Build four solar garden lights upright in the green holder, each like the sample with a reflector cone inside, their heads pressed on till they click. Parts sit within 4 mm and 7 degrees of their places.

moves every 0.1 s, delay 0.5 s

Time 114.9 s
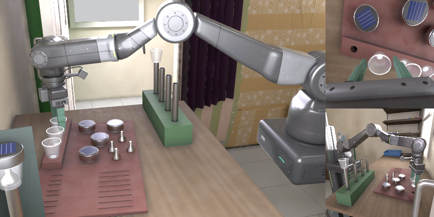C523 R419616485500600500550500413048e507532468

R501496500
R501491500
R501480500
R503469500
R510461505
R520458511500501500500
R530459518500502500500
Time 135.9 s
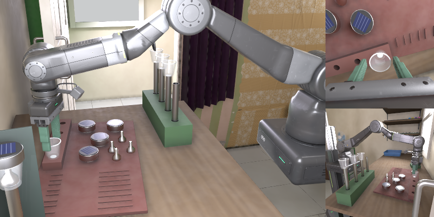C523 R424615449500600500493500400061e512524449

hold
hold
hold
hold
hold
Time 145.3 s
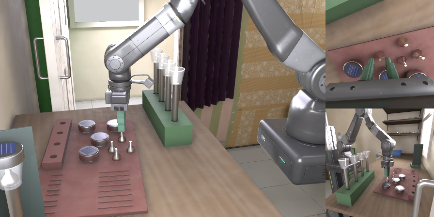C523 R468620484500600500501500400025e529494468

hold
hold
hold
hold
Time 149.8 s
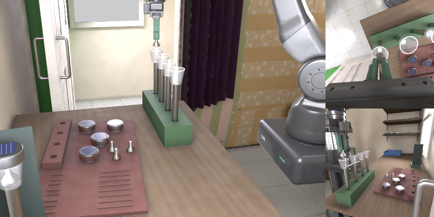C523 R493562553500600499501499400008e560475496

R501515499
R501512499
R501506499
hold
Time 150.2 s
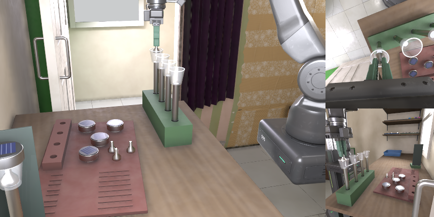C523 R493570553500600498501498400008e558476497

hold
R502499499500500500510
R501499499500500500503
hold
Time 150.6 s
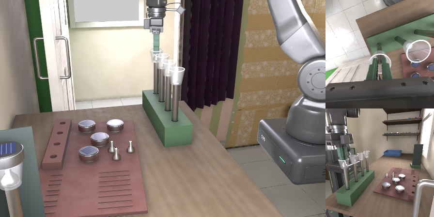C523 R493575553500600498501498400008e557478498

hold
hold
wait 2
R502497500
R501493499
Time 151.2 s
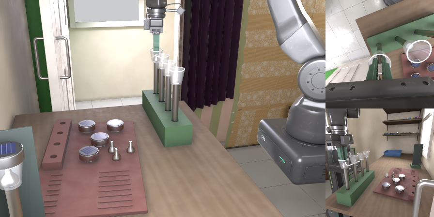C523 R493575553500600498501498400011e557478498

R501483499
R500475497
R499474487
R497479475
R494490463500499500500
R492501454500498500504
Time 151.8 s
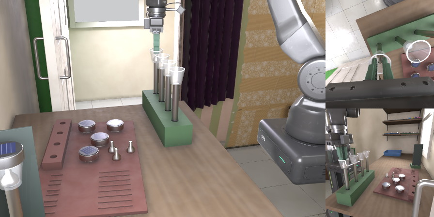C523 R493573553501600498501498400011e558477498

R491510450500498500500
R492515449500498500508
R492519450500498500500
R492521451500498500505
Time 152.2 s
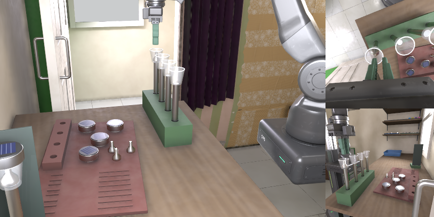C523 R492564547500600498501498400011e560474494

R492523452500498501500
R492524453500498501500
R492526454500498500500
R492528455500498500500
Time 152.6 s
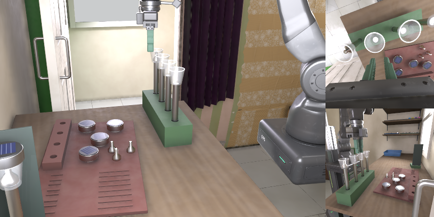C523 R488569524501600499504499400019e561472483

R493529455500498501500
R493530456500498501500
R493532458500498500500
R493534461500498500500
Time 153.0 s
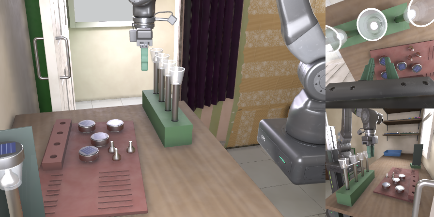C523 R483579504500600499507499400024e556473475

R494536464500498501500
R495537468499498501500
R497534476
R498529485
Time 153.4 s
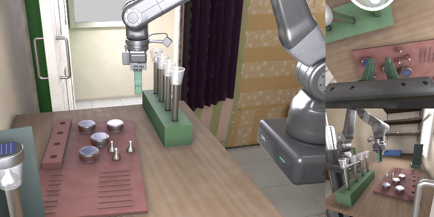C523 R479593485500600500510500400024e549477467

R500519493
R500509498
R501502500
hold
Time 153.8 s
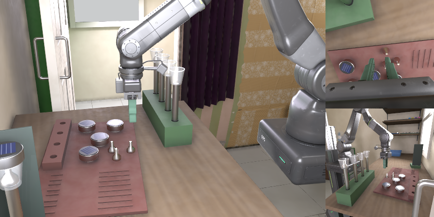C523 R476609470500600500513500401024e540485460

hold
hold
hold
hold
